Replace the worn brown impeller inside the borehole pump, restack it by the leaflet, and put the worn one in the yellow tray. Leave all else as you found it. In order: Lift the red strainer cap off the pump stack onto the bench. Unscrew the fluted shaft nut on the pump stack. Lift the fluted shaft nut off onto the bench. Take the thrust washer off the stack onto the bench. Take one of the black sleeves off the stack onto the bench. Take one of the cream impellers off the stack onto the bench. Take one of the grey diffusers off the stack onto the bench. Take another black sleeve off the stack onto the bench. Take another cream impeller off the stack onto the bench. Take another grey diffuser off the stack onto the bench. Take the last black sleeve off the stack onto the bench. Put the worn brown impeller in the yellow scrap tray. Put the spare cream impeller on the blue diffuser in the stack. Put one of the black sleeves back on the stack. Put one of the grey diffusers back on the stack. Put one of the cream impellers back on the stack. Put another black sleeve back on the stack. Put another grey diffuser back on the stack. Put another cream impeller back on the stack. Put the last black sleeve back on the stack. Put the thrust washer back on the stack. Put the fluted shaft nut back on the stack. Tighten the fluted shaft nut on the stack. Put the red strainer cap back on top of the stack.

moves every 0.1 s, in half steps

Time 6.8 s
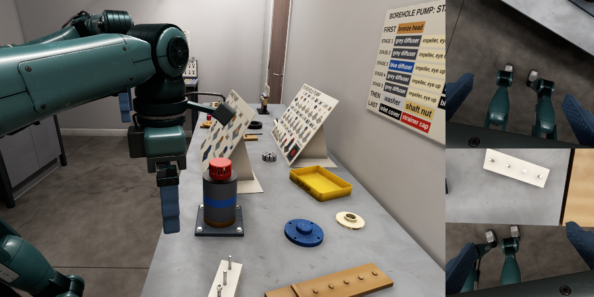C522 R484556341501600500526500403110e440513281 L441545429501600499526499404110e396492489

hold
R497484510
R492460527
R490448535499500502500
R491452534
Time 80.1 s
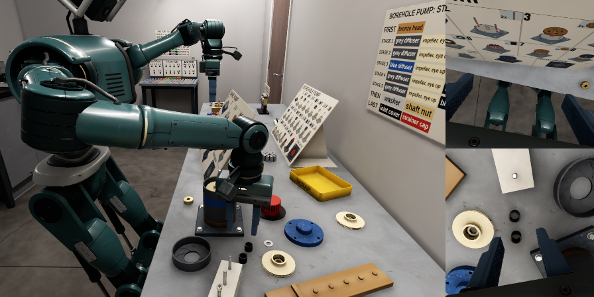C522 R515591375500600500402500522041e449523343 L495545491500600499501499400110e467492561

R484416546500474500500
R477426554499468502500
R477438558499466502500e508472506
R478448559502466501500
R478452559502468501500
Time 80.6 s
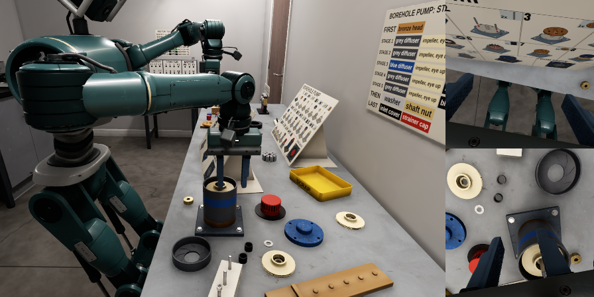C522 R509573390500600500400500491041e450516343 L495545491500600499501499400110e467492561

R478454557500468500500
R477458558500466500500
R478468557502468501500
R482506547502472501500
R487544536500478500500
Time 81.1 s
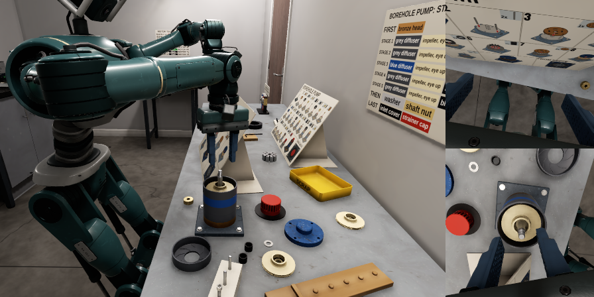C522 R504568405500600500407500463041e455514347 L495545491500600499501499400110e467492561

R492564519
R498566506500498500500
R499560502
R500550500e503514503
R498532499e500506500
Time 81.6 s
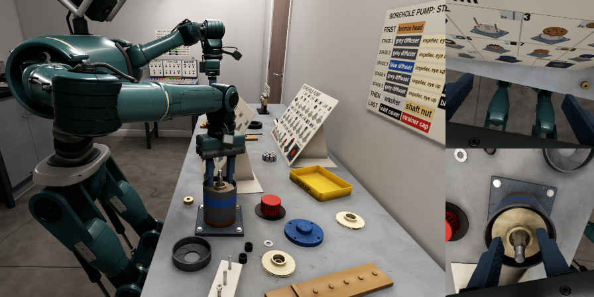C522 R503584406500600500408500460041e457519348 L495545491500600499501499400110e467492561

R500516500e500500500
R500506500e502502501
hold
hold
hold
R500500500500500500486
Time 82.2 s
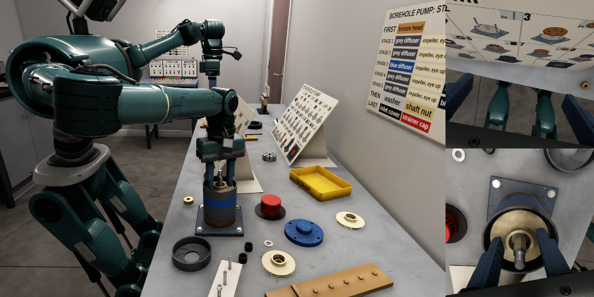C522 R503585407500600500408500461040e457520348 L495545491500600499501499400110e467492561

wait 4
R500500500500500500495
hold
hold
R500474500
R500448500
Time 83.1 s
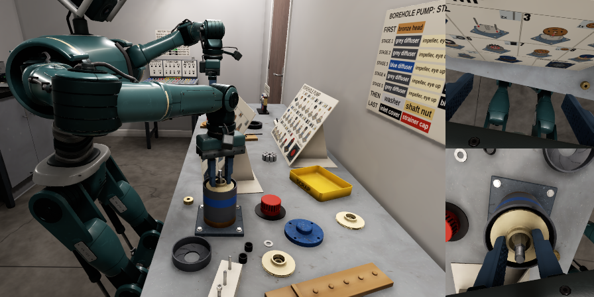C522 R503581406500600500408500461031e457519348 L495545491500600499501499400110e467492561

R500430500
R503422497
R510420488
R522430476
R539472457
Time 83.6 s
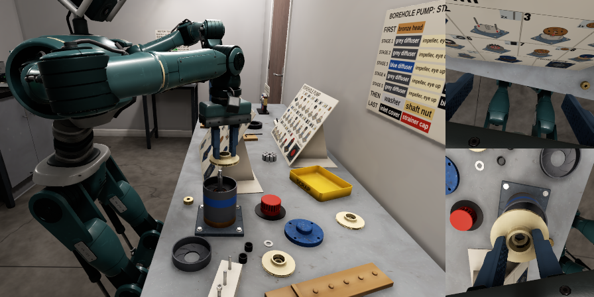C522 R506562403501600500408501460031e455513348 L495545491500600499501499400110e467492561

R552520442
R554546439e501514498
R554554439500500500500e503512503
R553558440
R552554442
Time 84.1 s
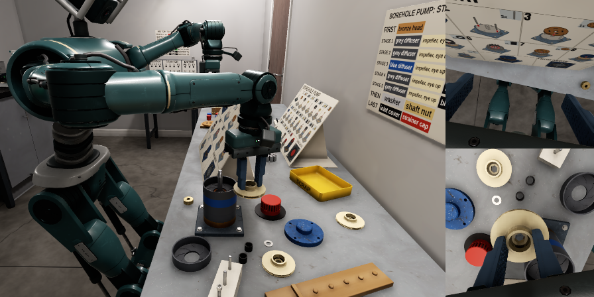C522 R521575386499600500408500461031e456516348 L495545491500600499501499400110e467493561

R553554443
R552558442
R549562445
R544568451
R532576467
